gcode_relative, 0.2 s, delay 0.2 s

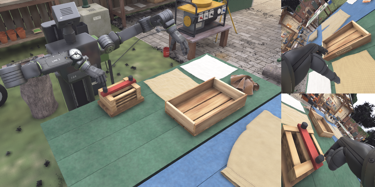R 374 12 178, 17 12 -98, 80 56 21, 0, tips 18 37 68, 14 41 105, 5 37 62, -9 33 55, -19 33 50. L 477 455 251, 0 -1 -100, -98 -21 0, 81, tips 13 10 103, 18 -89 104, 3 -90 105, -11 -90 102, -24 -88 86. Base. Camera 1329 -386 858, -67 44 -60, 59 80 -6

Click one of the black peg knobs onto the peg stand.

G4 P0
